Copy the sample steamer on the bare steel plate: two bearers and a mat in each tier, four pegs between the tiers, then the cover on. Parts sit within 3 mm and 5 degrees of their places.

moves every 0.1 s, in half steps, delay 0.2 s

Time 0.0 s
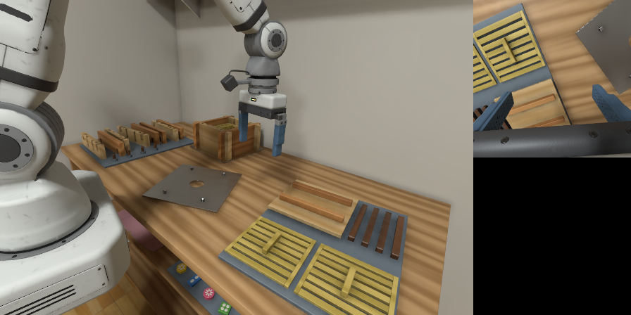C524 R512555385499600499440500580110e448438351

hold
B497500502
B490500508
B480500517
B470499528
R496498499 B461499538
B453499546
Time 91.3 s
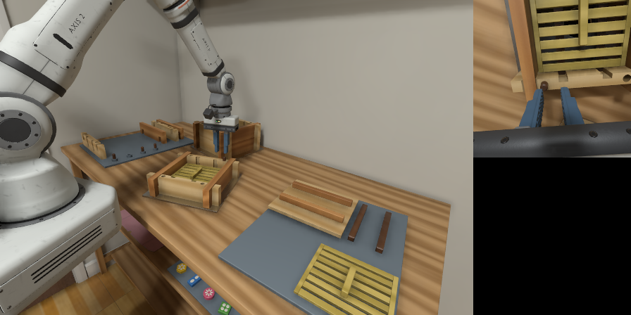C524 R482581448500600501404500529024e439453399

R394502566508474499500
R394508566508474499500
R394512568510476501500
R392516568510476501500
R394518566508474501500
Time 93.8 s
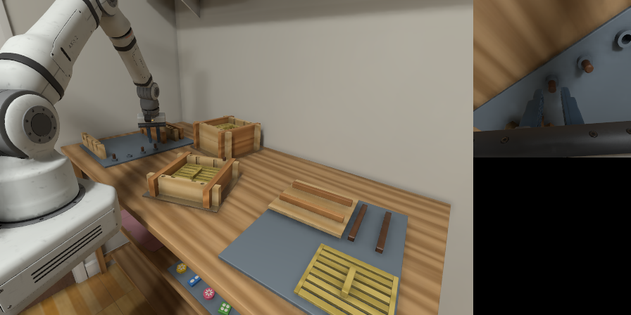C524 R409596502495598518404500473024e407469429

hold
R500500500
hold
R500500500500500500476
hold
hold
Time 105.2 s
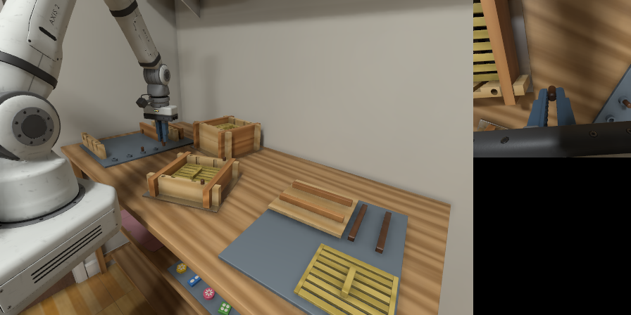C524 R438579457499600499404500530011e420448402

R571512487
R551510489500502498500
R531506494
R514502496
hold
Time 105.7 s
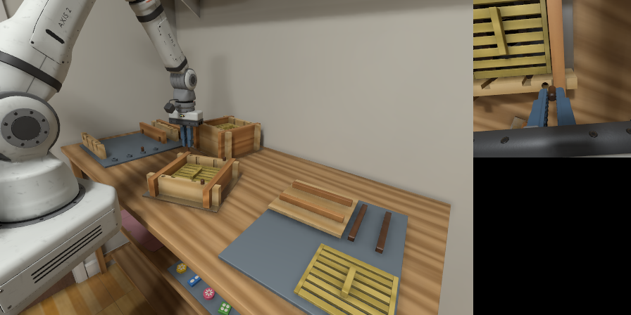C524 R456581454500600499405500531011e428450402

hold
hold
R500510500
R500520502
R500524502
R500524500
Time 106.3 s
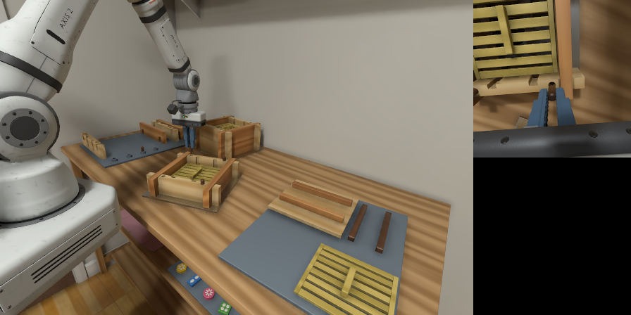C524 R458582453500600499405500531011e429451402

R500524498
R500522500
R500514500
hold
hold
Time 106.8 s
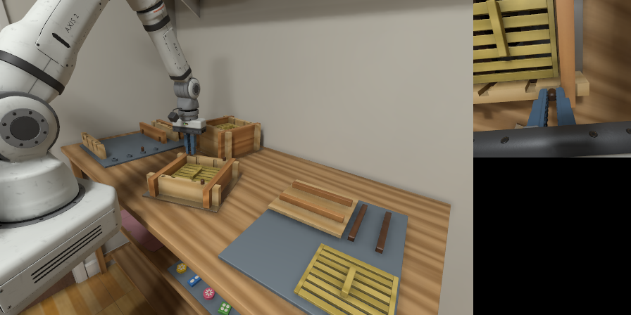C524 R458589453500600499405500531011e431454406

R500502500500500502513
hold
R500502500500500500500
hold
hold
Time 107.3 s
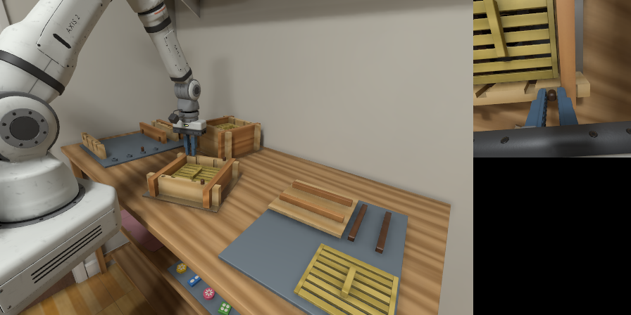C524 R458589453499600499405500531019e431454406

hold
hold
hold
R495474505
R483450512502496500500
R461450529506476499500
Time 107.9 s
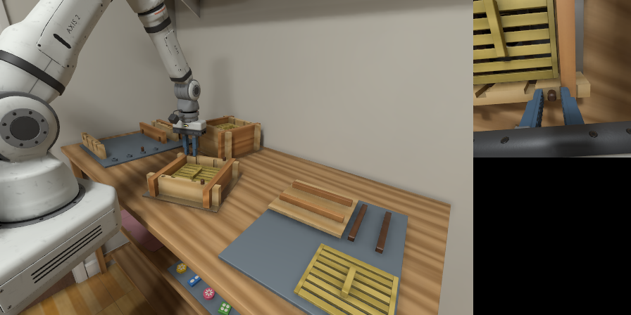C524 R458589453500600499405500531024e431454406

R441470546510456499500
R432488555514442498500
R434498553516436500500
R436502549516432502500
R438506548517432504500
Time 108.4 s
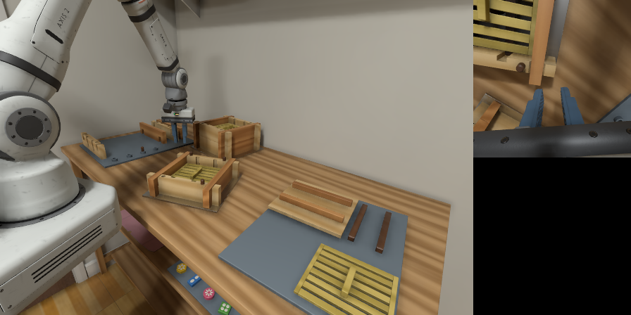C524 R445580464500600507400500499024e423450404

R436508549517434506500
R436510549515434508500
R433512547513434510500
R435514547513434510500
R435514543512434513500
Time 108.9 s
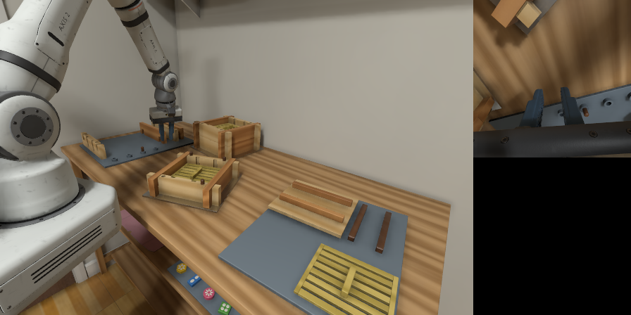C524 R429582476487598517419499442024e419452409

R439514540510436513500
R446514535508444513500
R455512528506454511500
R466508520505466509500
R475506513503476506500
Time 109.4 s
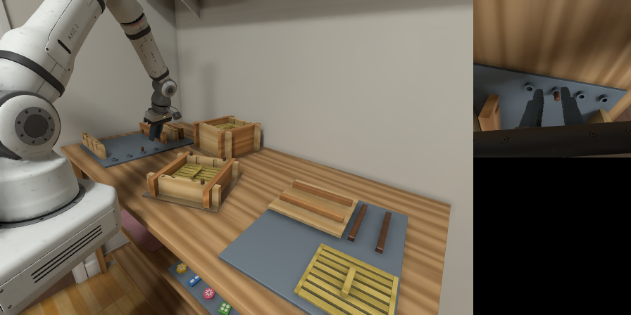C524 R412587487466593512464499407024e417461420

R489504506502488504500
R496500502500496502500
hold
hold
R482506504
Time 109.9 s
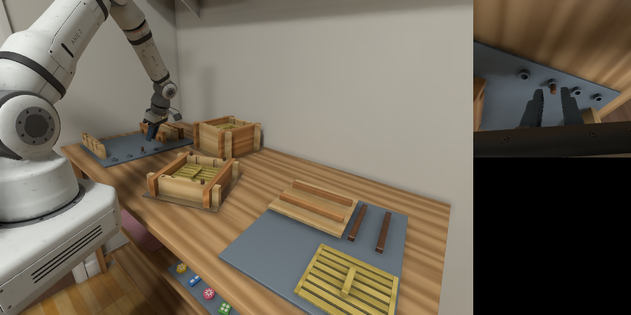C524 R409587489462592509475499403024e417464423

R465510509
R451518512
R449526513
R465534509
R484538504
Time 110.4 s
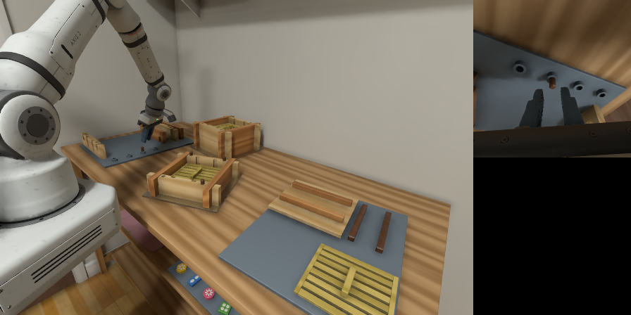C524 R400591491462592509475499403024e412466426

R498534500
R500526500
hold
R500504500
hold
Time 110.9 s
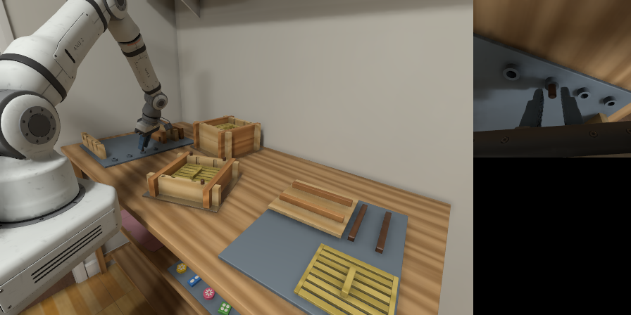C524 R398599492462592509475499403024e412471429

hold
R500498500500500500476
hold
hold
hold
hold
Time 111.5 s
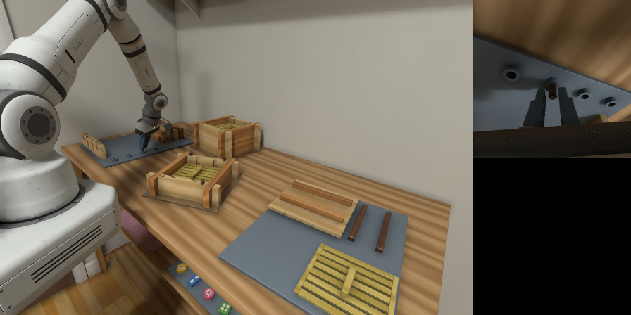C524 R398599492462592509475499403013e412471429

hold
R500496498
R500472498
R503444494
R515420474
R528414450
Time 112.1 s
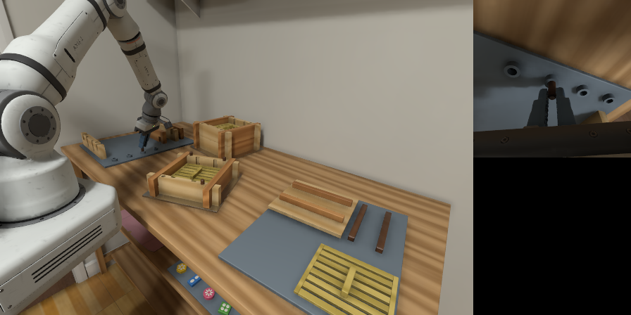C524 R398593491462592509475499403011e412467426

R541426426500502500500
R551446411
R556466400498502500500
R559478396498502500500
R559488394
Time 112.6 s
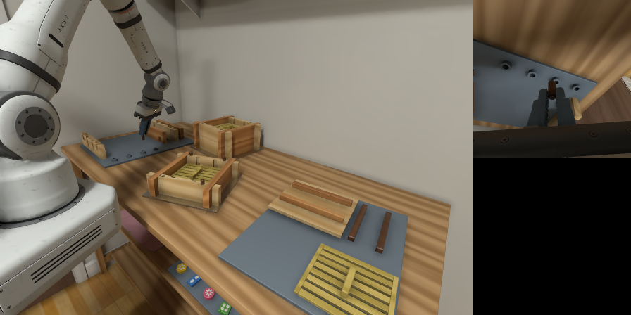C524 R408577475462592510474500404011e414453412

R561496393500502500500
R561502393
R561506393498502498500
R561510393498502498500
R559514394
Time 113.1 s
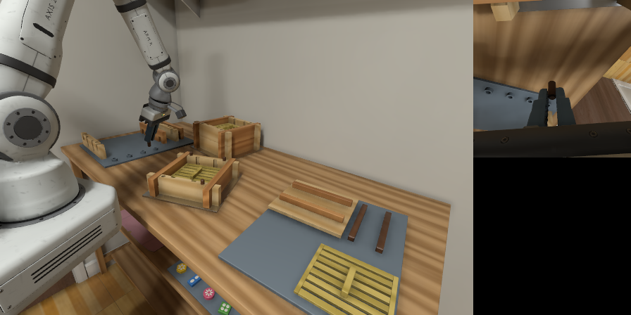C524 R423575448462592511472500404011e421444395

R559516396498502500500
R556516402
R549516413498502498500
R541516428
R531512446500502498500
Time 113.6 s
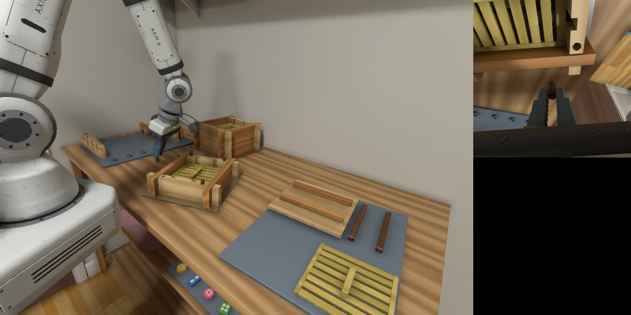C524 R439578419462592512470499405011e431441382

R523510463
R511506478
hold
hold
hold
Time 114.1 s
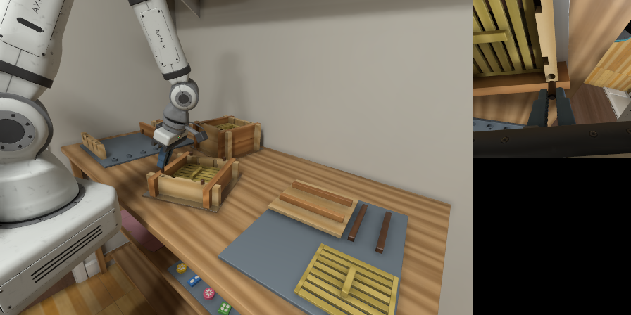C524 R443580411463592512469500405011e434442378

R502510500
R502520502
R500524502
R500524500
R500524498
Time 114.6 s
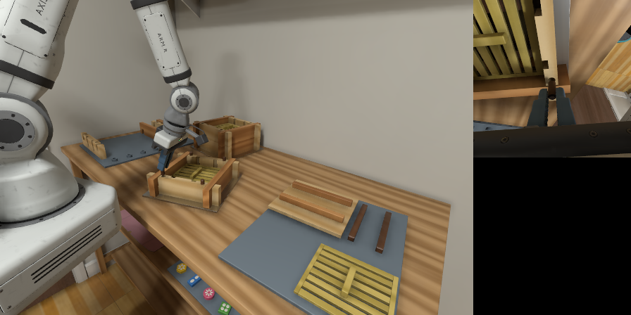C524 R444583411463592512469499405011e436443380

R500524500
hold
R500504500
hold
hold
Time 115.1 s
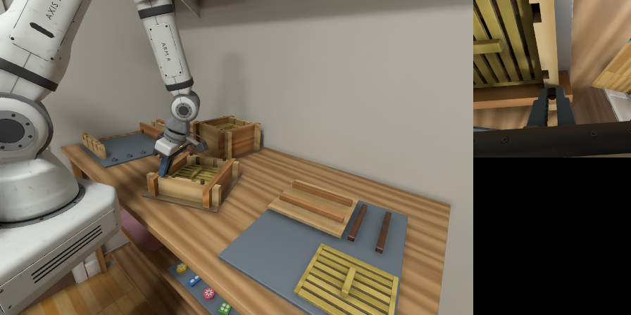C524 R443587411463592512469500405011e440446383

R500504500498500500510
hold
hold
hold
hold
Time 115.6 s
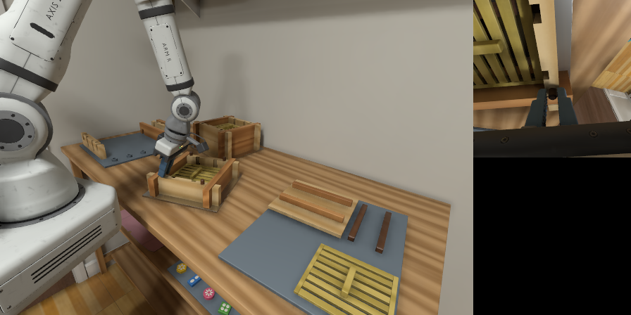C524 R444588411462592511469499405019e440446383

hold
hold
hold
R500468500
R504434501499500496500
R513402506496500484500
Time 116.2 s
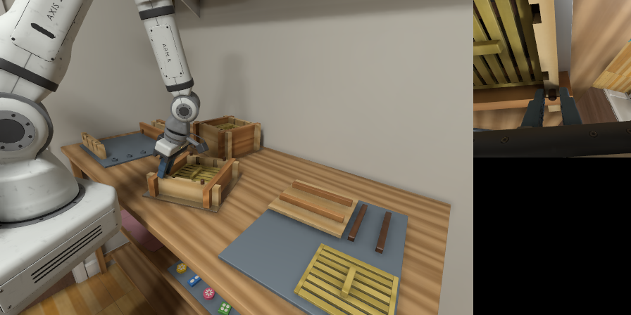C524 R443588411462592511469499405021e441446384

R522390513490500473500
R524398517490500471500
R518422512491500475500
R499458494494500485500
R479488478
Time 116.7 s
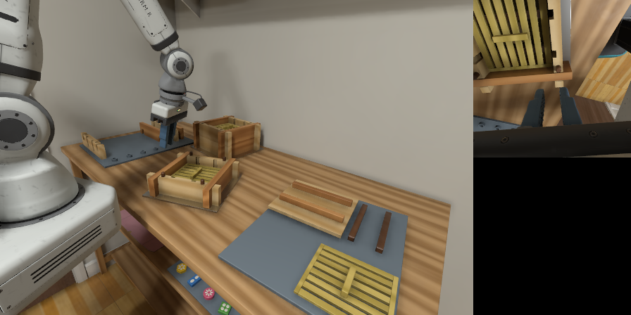C524 R448563414480598506469500405021e419435369

R479500478
hold
hold
hold
B500500499
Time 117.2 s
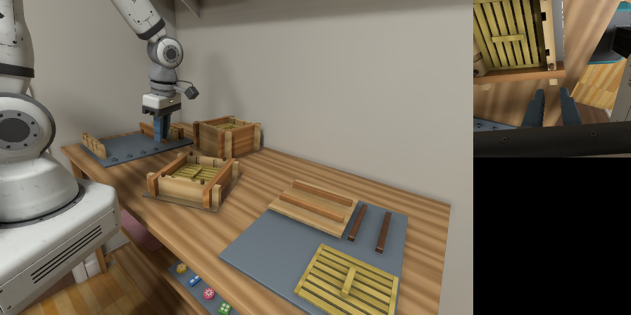C524 R445560410484599504469499405021e411433362

B502500491
B505500476
B508500456
R502502500 B510500436
B512499421
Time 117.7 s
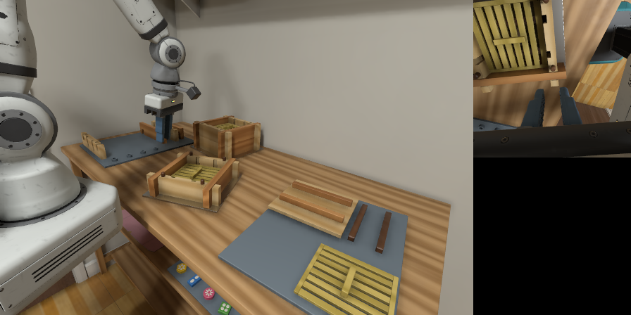C524 R448560410484599505466499406021e412433363

B513498409
R502500500 B513498405
B513498407
B512497414
B510495428
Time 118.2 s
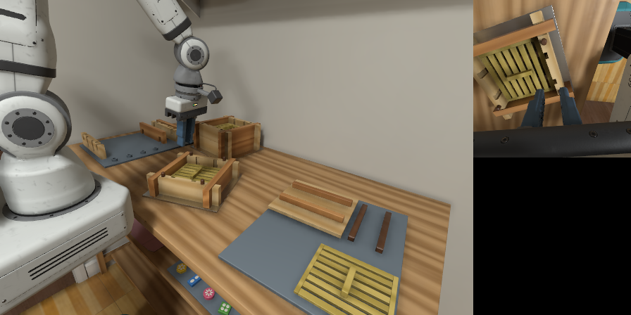C524 R465560403485599508447499415021e419433365

B505497446
B502495467
hold
R502502502
hold
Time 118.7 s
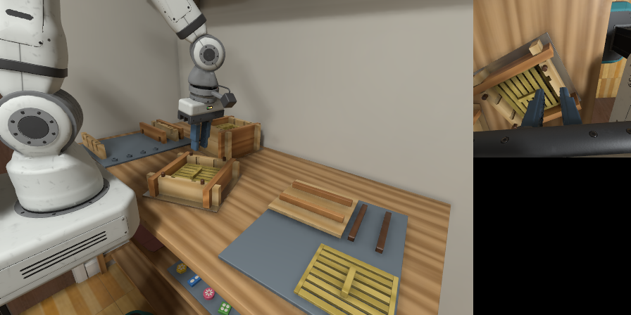C524 R475560396487599510435499424021e425433365

R496498501
hold
hold
hold
R515500520 B500500500
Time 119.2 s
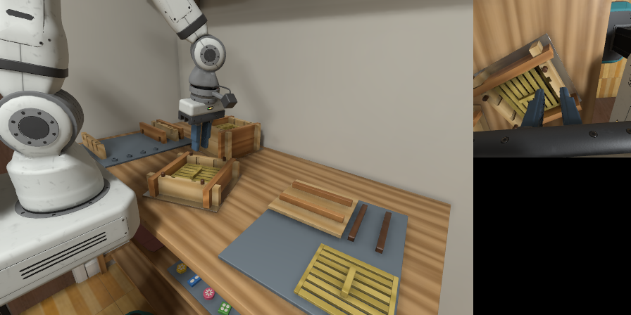C524 R475560396487599510434499424021e425433364

R522502544
R498508577
R458512598
R429512608
R423512609500502500500
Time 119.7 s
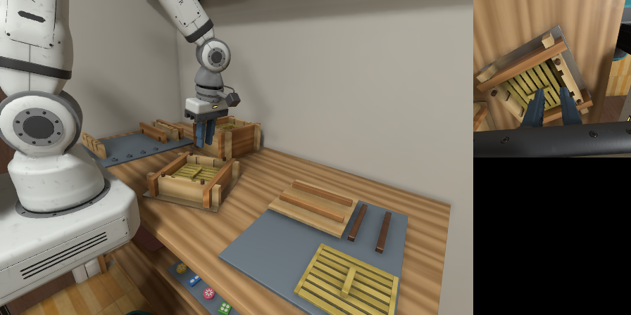C524 R475561407487599510434499425021e429434368

R434514611
R443512618502502500500
R449512622
R449512622502504500506
R449514622
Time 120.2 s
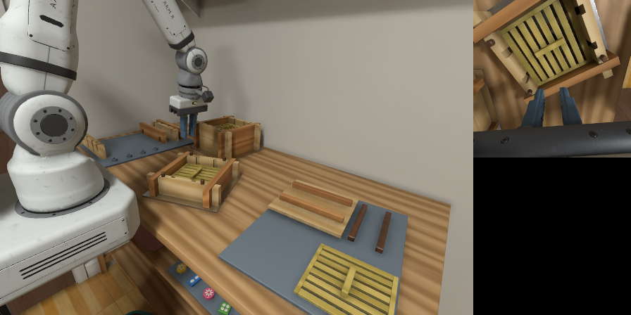C524 R457565439488599509434499425021e428437384

R449514623502502502500
R451512623502502502500
R451512623
R451512621502502500500
R449514622
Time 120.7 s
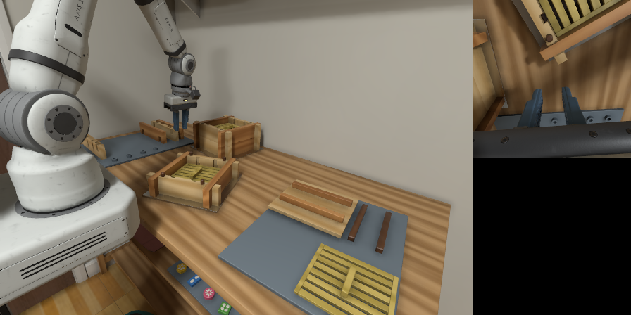C524 R445569471489599509432499427027e427444404

R451512623502502500500
R451512623
R451512623502502502500
R451514621500504502500
R451514621
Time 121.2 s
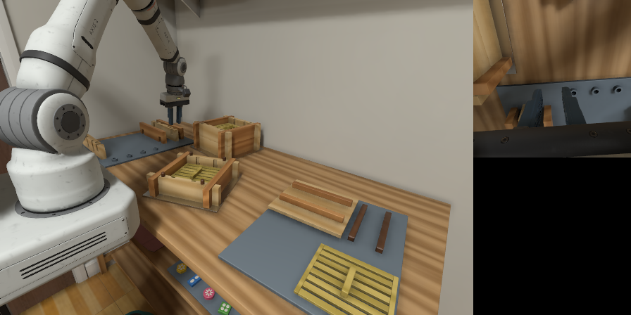C524 R432572502489599510431499428027e423457424

R451512621502502500500
R451512621
R455512617502502500500
R459512606
R465510589502502500500
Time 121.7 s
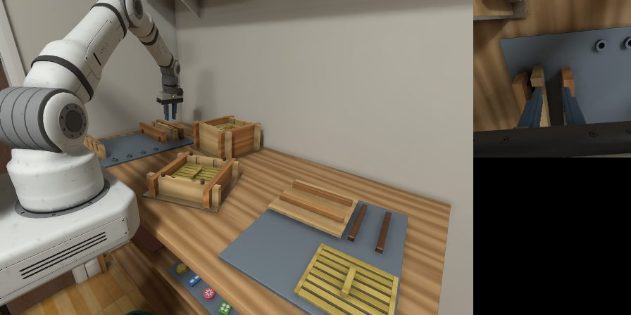C524 R419576533489599509429499429027e418479443

R473506570
R480504551
R489502528
hold
hold
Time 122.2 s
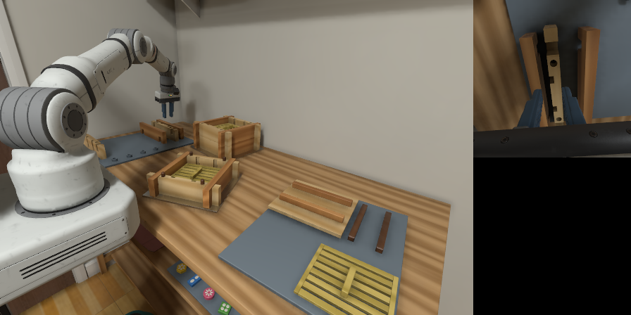C524 R413578549490599510429500430027e415498452

hold
R483512512
R467526522
R461542525
R468550520500498500500
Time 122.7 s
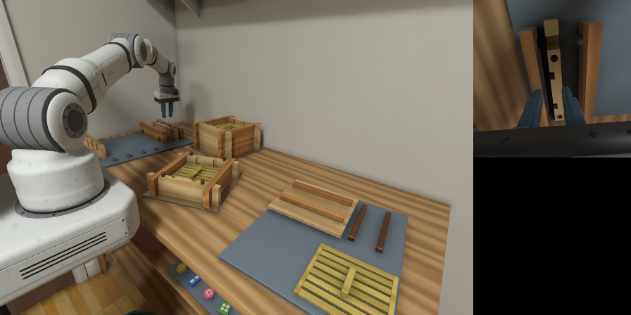C524 R411579551490599510429500430027e414501453

R483550510
R495546505
R500538500
R500530500
R500518500
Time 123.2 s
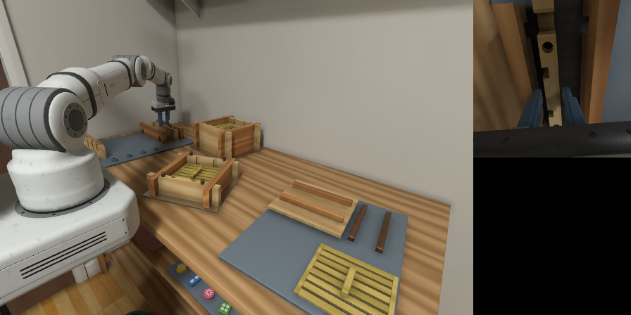C524 R405593555490599510429500429027e411517457

hold
hold
hold
hold
R500500500500500500473
hold
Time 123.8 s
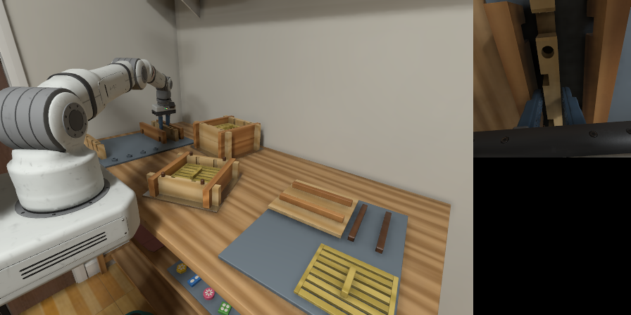C524 R405595555490599510429500429027e411518457

hold
hold
R500494498
R502470498
R503438494500502500500
